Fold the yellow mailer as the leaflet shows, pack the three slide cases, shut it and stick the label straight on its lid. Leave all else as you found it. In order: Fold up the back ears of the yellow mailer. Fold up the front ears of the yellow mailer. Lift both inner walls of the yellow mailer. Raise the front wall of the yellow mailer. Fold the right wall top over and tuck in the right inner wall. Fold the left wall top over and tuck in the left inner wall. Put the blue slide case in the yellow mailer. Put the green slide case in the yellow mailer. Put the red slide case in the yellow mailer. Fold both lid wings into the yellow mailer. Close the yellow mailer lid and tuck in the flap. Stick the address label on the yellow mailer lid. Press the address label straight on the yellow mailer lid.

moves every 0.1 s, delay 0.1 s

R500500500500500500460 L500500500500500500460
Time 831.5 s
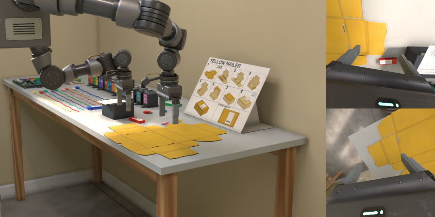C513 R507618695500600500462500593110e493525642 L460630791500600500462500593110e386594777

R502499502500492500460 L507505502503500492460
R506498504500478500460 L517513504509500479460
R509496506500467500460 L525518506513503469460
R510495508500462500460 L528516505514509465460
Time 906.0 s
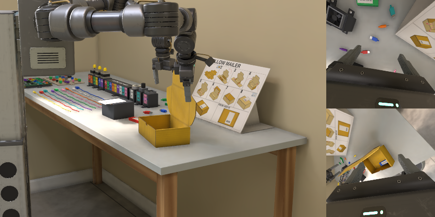C513 R526594702510590543490544411096e500524614 L508619854510599513575501434106e449521860

L513532557501497498500e503525500
L514531556501497498500e509525493
L514531555501497498500e515531489
L513528549501497499500e517536483
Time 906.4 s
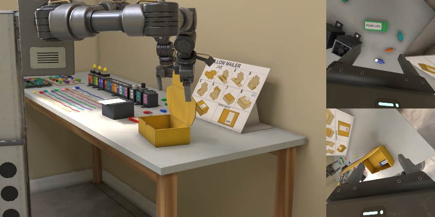C513 R526594702510590543490544411096e500524614 L513632878511598514578500438106e452532858

L510524541501497499500
L508514522
hold
L502500498
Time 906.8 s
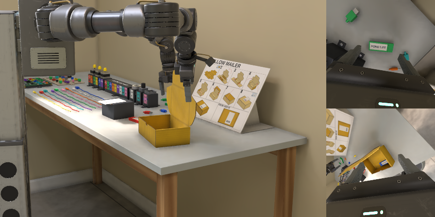C513 R526594702510590543490544411096e500524614 L515638889511598515580500440106e458542852

hold
hold
hold
hold
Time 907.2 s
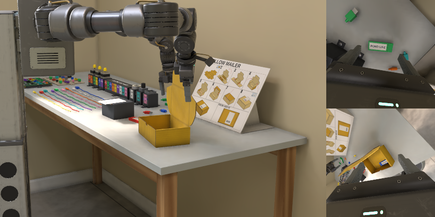C513 R526594702510590543490544411096e500524614 L515638889511598515580500440106e457542853

L502500499
hold
hold
hold
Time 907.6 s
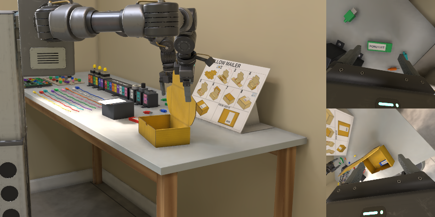C513 R526594702510590543490544411096e500524614 L516638889511598515580500440106e458542852

L501512501500494500500
L502522503500489500500
L502526503500491500500
L502521503
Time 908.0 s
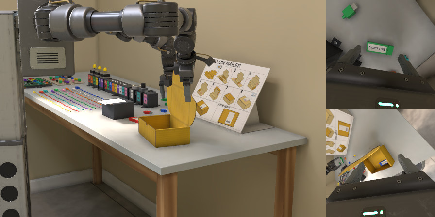C513 R526594702510590543490544411096e500524614 L516645890510598516586500448106e462551845

L502515502
L501510502
hold
hold
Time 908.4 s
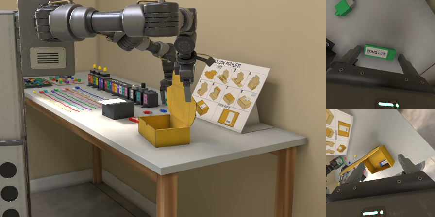C513 R526594702510590543490544411096e500524614 L517650890510598516586500449106e464559839

L500500500
L500500500500500500474
L500500500
hold
hold
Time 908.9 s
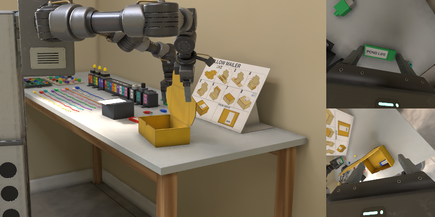C513 R526594702510590543490544411096e500524614 L517650890510598516586500449083e464559839

L500500500
hold
L500500500500500500496
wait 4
L499500500
hold
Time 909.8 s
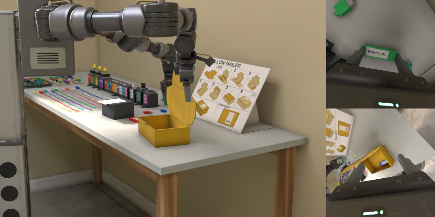C513 R526594702510590543490544411096e500524614 L517650890510598516586500449083e464559839

hold
hold
L498484498
L496470492
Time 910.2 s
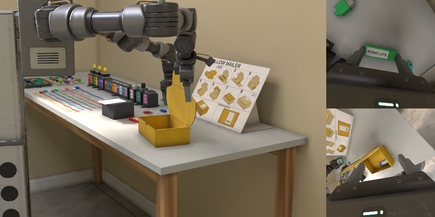C513 R526594702510590543490544411096e500524614 L517650890510598516586500449083e464556841

L494467479500503500500
L490478465500506500500
L489485457500507500500
L487488448499508500500
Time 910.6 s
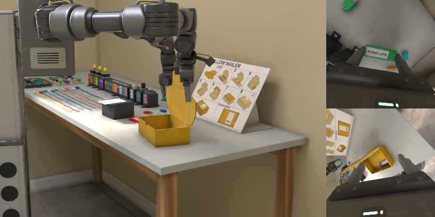C513 R526594702510590543490544411096e500524614 L514639881511598517583500444083e452542857

L485490440499509500500
L483491436499510500500
L482490435499510501500
L482491436499510501500
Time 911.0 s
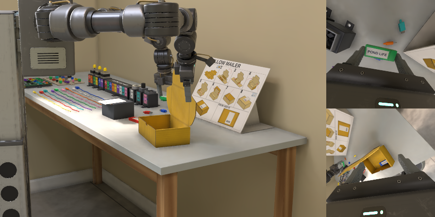C513 R526594702510590543490544411096e500524614 L508635857513598515575500434083e447538862

L483492436500509501500
L483492435500509501500e514495491
L483492435499510501500e519495486
L482491435499510501500e523495482
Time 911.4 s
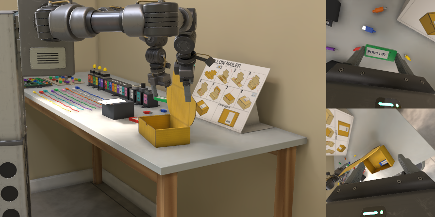C513 R526594702510590543490544411096e500524614 L500631831515598513566500425083e451536859

L482491434500510500500e531490473
L484492435500509500500e537484465
L486492434500509501500e541483458
L489493434500509501500
